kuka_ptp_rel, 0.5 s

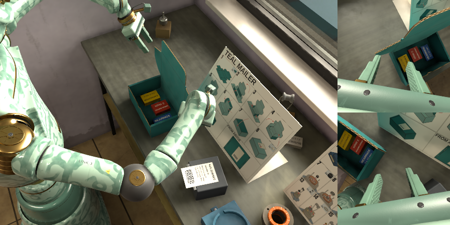R joints 79 41 -72 78 116 -88 11, 585 -213 180, 16 37 -92, 75 -65 -13, 49. L joints 97 44 -92 98 101 -70 40, 569 156 237, 40 -32 -86, -59 -81 3, 53. Torso joints 386. Base. Camera 215 -784 1116, 26 55 -80, 90 -43 0

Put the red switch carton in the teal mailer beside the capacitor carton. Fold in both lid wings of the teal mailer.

R: PTP_REL {A1 0.32, A2 -4.58, A3 4.65, A4 -10.71, A5 8.47, A6 -6.29, A7 -20.17}
R: GRIP(45.7)
L: PTP_REL {A1 -5.26, A2 -0.13, A3 6.96, A4 -13.43, A5 17.64, A6 -4.03, A7 -37.02}
